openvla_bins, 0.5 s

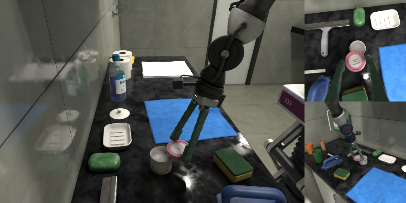R 76 117 566, -33 86 38, -24 -47 85, 69. Camera 461, 2 -87 -49

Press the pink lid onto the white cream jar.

106 129 132 128 126 127 158
